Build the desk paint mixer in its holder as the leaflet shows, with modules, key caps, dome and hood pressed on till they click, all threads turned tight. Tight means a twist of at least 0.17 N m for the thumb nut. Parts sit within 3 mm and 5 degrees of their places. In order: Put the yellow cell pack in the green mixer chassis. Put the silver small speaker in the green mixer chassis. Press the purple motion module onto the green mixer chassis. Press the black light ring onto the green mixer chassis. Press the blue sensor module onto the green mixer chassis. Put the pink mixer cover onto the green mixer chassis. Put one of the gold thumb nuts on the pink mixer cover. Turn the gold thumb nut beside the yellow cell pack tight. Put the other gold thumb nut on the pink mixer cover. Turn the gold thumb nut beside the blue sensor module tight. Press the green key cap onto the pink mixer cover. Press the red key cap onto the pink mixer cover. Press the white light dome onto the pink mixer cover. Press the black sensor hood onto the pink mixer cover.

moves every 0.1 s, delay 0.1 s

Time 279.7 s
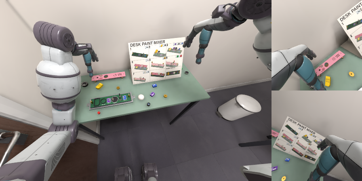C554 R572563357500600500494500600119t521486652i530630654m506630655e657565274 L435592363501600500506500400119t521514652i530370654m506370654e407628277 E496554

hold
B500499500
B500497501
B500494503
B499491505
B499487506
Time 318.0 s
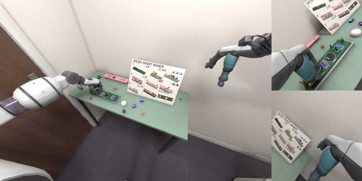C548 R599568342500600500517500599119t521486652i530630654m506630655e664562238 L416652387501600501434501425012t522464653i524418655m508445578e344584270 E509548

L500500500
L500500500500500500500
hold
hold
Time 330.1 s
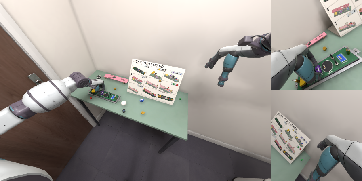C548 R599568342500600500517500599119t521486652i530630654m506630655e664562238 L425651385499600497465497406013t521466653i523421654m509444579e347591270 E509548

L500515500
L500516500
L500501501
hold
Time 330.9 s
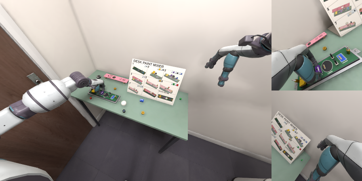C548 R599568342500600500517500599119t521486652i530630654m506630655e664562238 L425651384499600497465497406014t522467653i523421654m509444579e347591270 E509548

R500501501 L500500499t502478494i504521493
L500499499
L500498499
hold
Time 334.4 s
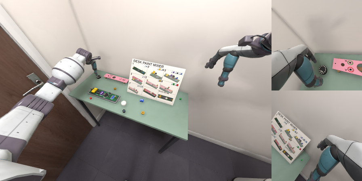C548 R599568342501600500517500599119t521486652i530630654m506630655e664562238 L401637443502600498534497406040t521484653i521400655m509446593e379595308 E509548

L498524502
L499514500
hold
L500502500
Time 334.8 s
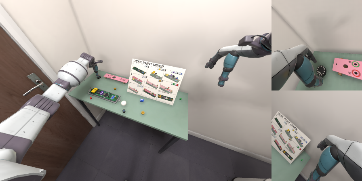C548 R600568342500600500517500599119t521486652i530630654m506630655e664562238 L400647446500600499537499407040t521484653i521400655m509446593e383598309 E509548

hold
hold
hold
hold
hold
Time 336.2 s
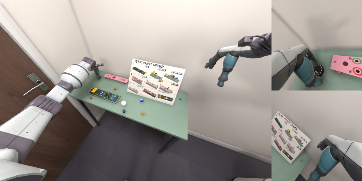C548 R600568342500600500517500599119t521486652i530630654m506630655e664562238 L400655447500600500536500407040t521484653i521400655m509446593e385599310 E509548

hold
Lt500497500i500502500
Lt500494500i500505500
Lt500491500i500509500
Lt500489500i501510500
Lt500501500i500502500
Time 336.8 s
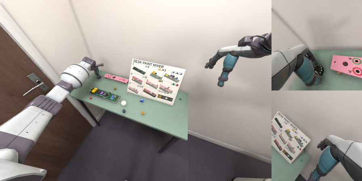C548 R600568342500600500517500599119t521486652i530630654m506630655e664562238 L400655447500600500536500407031t521477653i521407655m509446593e385599309 E509548

Lt500497500i500505499m500500499
Lt501493499i501509498m500500496
Lt501486498i502514498
L500498500m500500496
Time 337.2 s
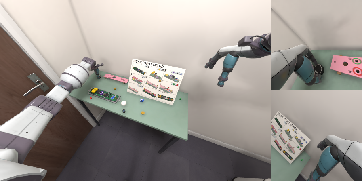C548 R600568342500600500517500599119t521486652i530630654m506630655e664562238 L400655447500600500536500407026t521475653i522411654m509446590e385599309 E509548

L500492500t501487498i502512498m500500496
L500482500t501486498i502513498m500500496
L500468499m500500496
L502458496500502500500m500500496
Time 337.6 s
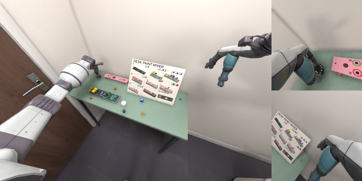C548 R600568342500600500517500599119t521486652i530630654m506630655e664562238 L400650447500600500536500407024t521474653i523412655m509446585e384598309 E509548

L509456484500510500500
L517462469500518500500m500500496
L523477455500527500500
L528490447499532499500e458495462
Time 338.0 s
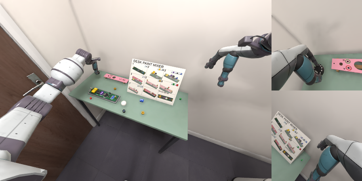C548 R599568342500600500517500599119t521486652i530630654m506630655e664562237 L404634439499600501520501402024t521474653i523412655m509446581e376595305 E509548

L530500443499534499500m500498498e459493461
L531501442499535499500
L531501442499535498500
L531500442498535498500
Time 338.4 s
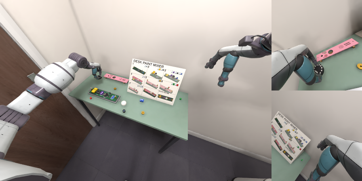C548 R600568342500600500517500599119t521486652i530630654m506630655e664562238 L416633416498600502473502404025t521474653i523412655m509444578e360593290 E509548

L531500442498535499500
L531502443498535499500
L529507446498533499500
L525514452498529499500
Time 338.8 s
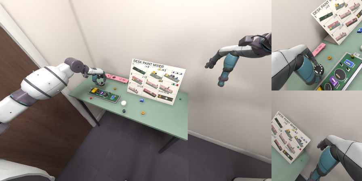C548 R600568342500600500517500599119t521486652i530630654m506630655e664562238 L428633393499600502432501427025t521474653i523412655m509444578e351588280 E509548

L518524465498521499500
L511529480498513498500
L505527491
L501519497499502499500
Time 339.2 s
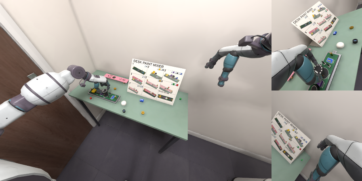C548 R600568342500600500517500599119t521486652i530630654m506630655e664562238 L434640381500600502416501446025t521474653i523412655m509444578e348589275 E509548

L500509500
hold
hold
hold
hold
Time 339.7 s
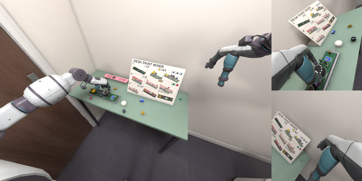C548 R600568342500600500517500599119t521486652i530630654m506630655e664562238 L435645380501600501415501447025t521474653i523412655m509444578e349590274 E509548

hold
hold
Lt502487497i501513497
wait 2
L500501500
L500502500500499500500
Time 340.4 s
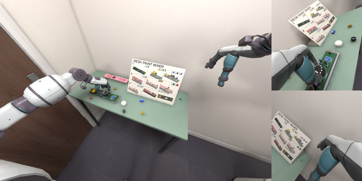C548 R599568342500600500517500599119t521486652i530630654m506630655e664562238 L435645380501600501415501447025t522474653i522412655m509444578e349590274 E509548

L499504499500498500500
L499505499499497500500
L499505499
L500505500
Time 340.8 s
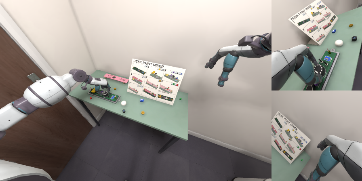C548 R599568342500600500517500599119t521486652i530630654m506630655e664562238 L435647380501600500417501445025t522474653i522412655m509444578e349591274 E509548

L500505500
L500505500
L500505500
L500505500
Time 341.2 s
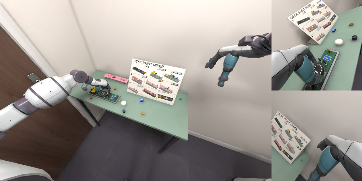C548 R599568342500600500517500599119t521486652i530630654m506630655e664562238 L435649380501600500417501445025t522474653i522412655m509444578e349592274 E509548

L500506500
L500505500
L500505500
L500500500
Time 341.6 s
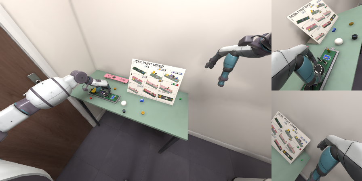C548 R599568342500600500517500599119t521486652i530630654m506630655e664562238 L435650380501600500417501445026t522474653i522412655m509444578e350592274 E509548

hold
hold
hold
hold
hold
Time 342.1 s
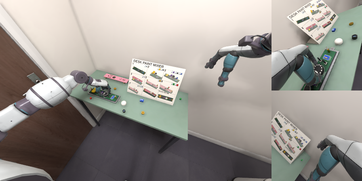C548 R600568342500600500517500599119t521486652i530630654m506630655e664562238 L435650380501600500417501445025t522474653i522412655m509444578e350592274 E509548

L500501500t502481497i502518496m500501501
L500503500t502477496i503521495
L500505500t502477495i503522494
L500507500t502477495
L500509500m500499499
L500511500
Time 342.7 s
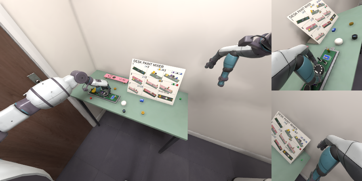C548 R599568342500600500517500599119t521486652i530630654m506630655e664562238 L435650381501600500417501444024t522474653i522413654m509445579e350592274 E509548

L500512500
L500513500
L500515499
L500501502
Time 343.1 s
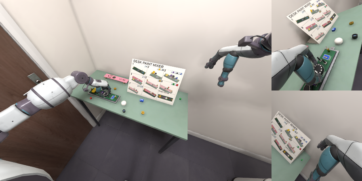C548 R599568342500600500517500599119t521486652i530630654m506630655e664562238 L435651381501600500417501444025t522474653i522413654m509444578e350593274 E509548

L500500501
hold
hold
R500500499
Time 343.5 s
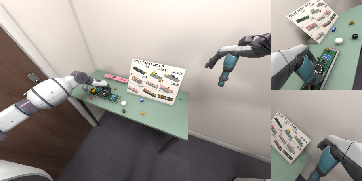C548 R600568342500600500517500599119t521486652i530630654m506630655e664562237 L435651380501600500417501444026t522474653i522412654m509444578e350593273 E509548

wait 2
L500500499
L500499499
L500498499
hold
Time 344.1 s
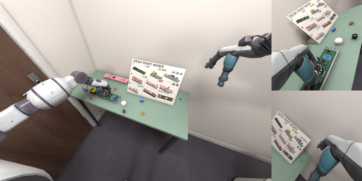C548 R599568342500600500517500599119t521486652i530630654m506630655e664562238 L435651380501600500417501444026t522474653i522412654m509444578e350593273 E509548

hold
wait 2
L500500500t500483497i502516497
Lt500495499i501505499
Lt500501500i500499500
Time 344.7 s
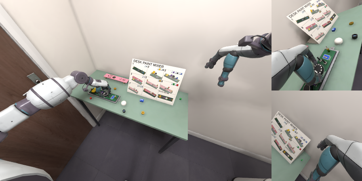C548 R599568342500600500517500599119t521486652i530630654m506630655e664562238 L435651380501600500417501444026t522474653i522412654m509444578e350593273 E509548

hold
Lt500501500
Li500499500
Lt500503500i499497500
Lt500507500i499492500m500501505
Lm500502509
Lt500504500m500502509
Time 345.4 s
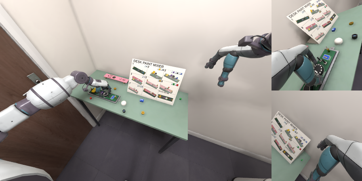C548 R599568342500600500517500599119t521486652i530630654m506630655e664562238 L435651380501600500417501445035t522481653i521405655m509444581e350593274 E509548

Lt500501500m500501509
L500495500
L500485500m500500504
L504471499500501500500t499495500i500504500m500499502
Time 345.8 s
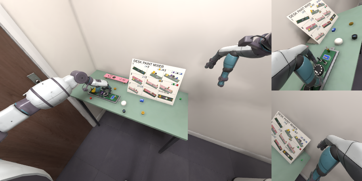C548 R599568342500600500517500599119t521486652i530630654m506630655e664562238 L435650380501600500417501445038t522483653i521402654m509446591e350592273 E509548

L512459498500504500500t500494500i501505500
L529459495500509500500t500495500
L549471492500516500500t500496500i500505500
L566488489499521500500t500496500i500504500
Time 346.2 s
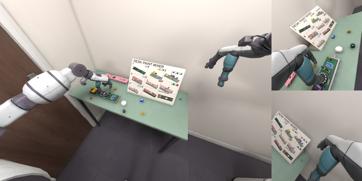C548 R599568342500600500517500599119t521486652i530630654m506630655e665562238 L442635379501600501413501452031t521478653i522407654m509445593e350589277 E509548

L573497489499523501500t500501500i499500500
L575500489500524501500t501494499i501506499m500500499
L575500488500524500500t500499500i500501500m500500501
L574500488499524500500t500496500i500503500m500501500e551515540
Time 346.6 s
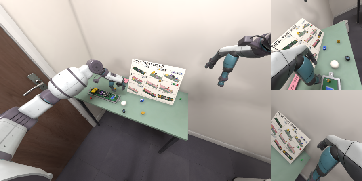C548 R599568342501600500517500599119t521486652i530630654m506630655e664562238 L471633374500600501402500482026t522474653i522411654m509445592e365598291 E509548

L574500487499524500500t500491499i501508499m500500497
L572503488500523500500t499500500i500499500m499500500
L568511488500521500500t500502500
L553521491500517500500m500500502
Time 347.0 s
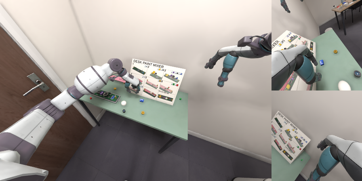C548 R599568342501600500517500599119t521486652i530630654m506630655e664562238 L499634369500600500401500515019t521470653i523414654m508446591e386604307 E509548

L534531494500511500500
L514533497500505500500
L504526499
L500515500
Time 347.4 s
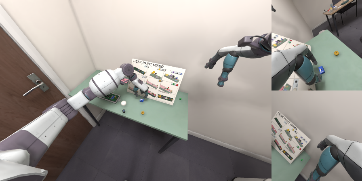C548 R599568342500600500517500599119t521486652i530630654m506630655e664562238 L512645367500600500404500528025t521473653i522411654m509446593e400609312 E509548

hold
hold
hold
hold
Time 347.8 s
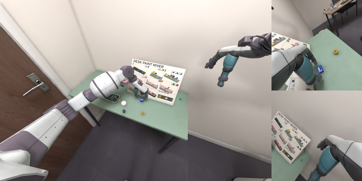C548 R599568342500600500517500599119t521486652i530630654m506630655e664562238 L512648367500600500404500528025t521473653i522411654m509446593e401611311 E509548

hold
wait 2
L505507498500501500500
L508513496500502500500
L508517496
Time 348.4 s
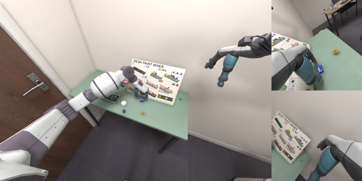C548 R599568342500600500517500599119t521486652i530630654m506630655e664562238 L513649366500600500404500529025t521473653i522411654m509446593e401611311 E509548

L504514498500501500500
L501509499
L500504499
hold
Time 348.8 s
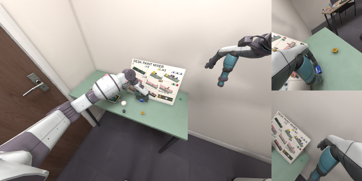C548 R599568342500600500517500599119t521486652i530630654m506630655e664562238 L514654366500600500405500530025t521473653i522411654m509446593e403613310 E509548

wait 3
Lt500498500
Lt500494500i500504500
Lt500491500i501507500
Lt500490500i501510500
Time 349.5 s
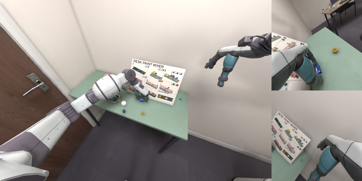C548 R599568342500600500517500599119t521486652i530630654m506630655e664562238 L515654365500600500405500530023t522472653i522411654m509446593e403613310 E509548

L501500500t500499500i500501500
Lt500497499i500503499m500500499
Lt501493498i501507498m500501496
Lt501491498i501509498
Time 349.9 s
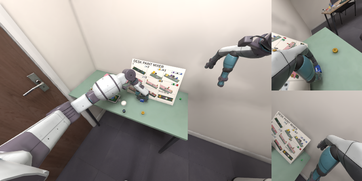C548 R599568342500600500517500599119t521486652i530630654m506630655e664562238 L515654366500600500405500530015t521466653i523416654m509446592e403613310 E509548

L500498500t500491498m500500496
L499491500m500500496
L499482500t501491498i501508499m500500496
L498468501500499500500m500500496
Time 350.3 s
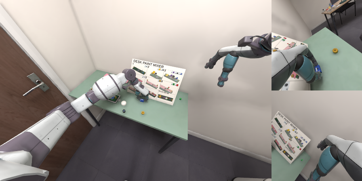C548 R599568342500600500517500599119t521486652i530630654m506630655e664562238 L515653365500600500405500530012t521465653i523418654m509446587e403613310 E509548

L494458501500496500500t501491498m500500496e490484509
L480456503500487500500t501490498i501510498m500500496
L465464504500477500500
L454479506500469500500m500499497
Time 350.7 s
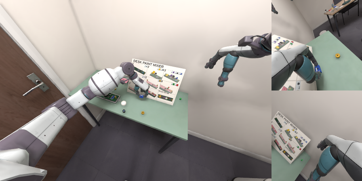C548 R599568342500600500517500599119t521486652i530630654m506630655e664562237 L511638366500600501403500523012t521464653i523418655m509446582e398607312 E509548

L449491506500466499500
L447499506500465499500
L447500506500466500500
L448500506500466500500
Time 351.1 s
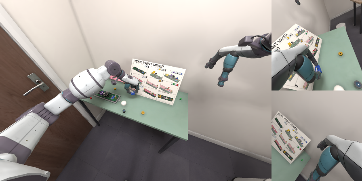C548 R599568342500600500517500599119t521486652i530630654m506630655e665562238 L492633368500600500402500478012t521464653i523418655m509445579e379605300 E509548

L449501506500465500500
L448501506501465500500
L448501506501466500500
L449506506501467501500
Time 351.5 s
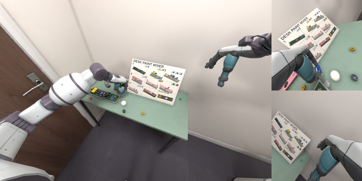C548 R599568342500600500517500599119t521486652i530630654m506630655e664562237 L474633371500600499420500440012t521464653i523418655m509445579e364601286 E509548

L453513506501468501500
L465523505501476501500
L479529503500485501500
L491527501
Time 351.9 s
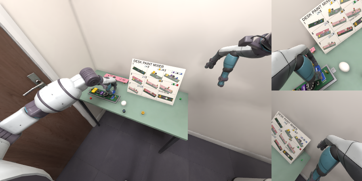C548 R599568342500600500517500599119t521486652i530630654m506630655e664562238 L453637374500600500457500410012t521464653i523418655m509445579e355600275 E509548

L497520500500498501500
L500510500
hold
hold
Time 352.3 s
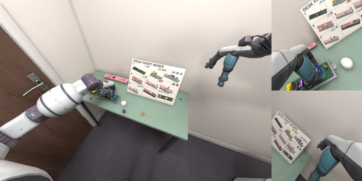C548 R599568342500600500517500599119t521486652i530630654m506630655e664562238 L451646374500600500463500407012t521464653i523418655m509445579e356603272 E509548

hold
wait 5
L500501499
L499503499501499500500
L499505498501499499500
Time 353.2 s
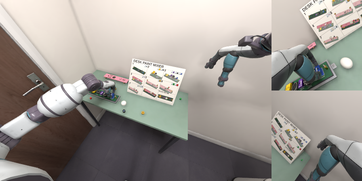C548 R599568342500600500517500599119t521486652i530630654m506630655e664562238 L451646374500600500462500407012t521464653i523418655m509445579e356603273 E509548

L499506498501499499500
L499506499
L500506499
L500505500
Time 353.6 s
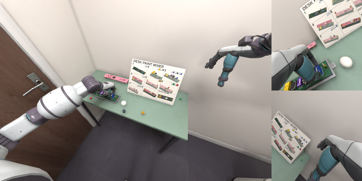C548 R599568342500600500517500599119t521486652i530630654m506630655e664562238 L451648373500600501464501407012t521464653i523418655m509445579e356604271 E509548

L500505500
L500505500
L500506500
L500505500
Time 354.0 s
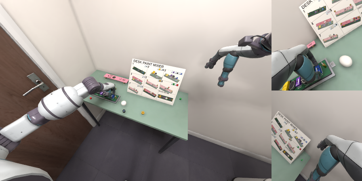C548 R599568342500600500517500599119t521486652i530630654m506630655e664562238 L451650373500600501464501407012t521464653i523418655m509445579e356604270 E509548

L500505500
L500500500
hold
hold
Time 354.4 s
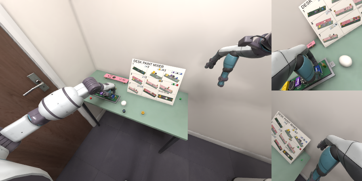C548 R599568342500600500517500599119t521486652i530630654m506630655e664562238 L451650373500600501464501407012t521464653i523418655m509445579e356605270 E509548

hold
hold
hold
Lt502487497i502513497m500499500
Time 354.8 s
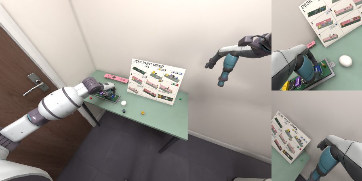C548 R599568342500600500517500599119t521486652i530630654m506630655e664562238 L451650373500600501464501407012t521464653i523418655m509445579e356605270 E509548

L500503500t503480494i503520494
L500505500t503478494i503521494
L500507500i503521493
L499508500t503478494m500500499
L499510500
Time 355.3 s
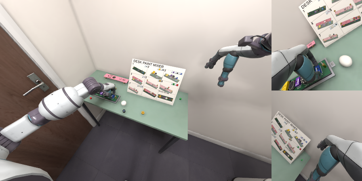C548 R599568342500600500517500599119t521486652i530630654m506630655e664562238 L451650373501600501464502407012t521464653i523419655m509444579e356605270 E509548

L499512500
L500513500
L500514500
L500516500
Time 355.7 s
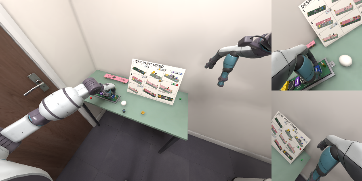C548 R599568342500600500517500599119t521486652i530630654m506630655e664562238 L451651374501600502464502407012t521464653i523419654m509444578e356605271 E509548

L499516500
R500501502 L500501501
hold
hold
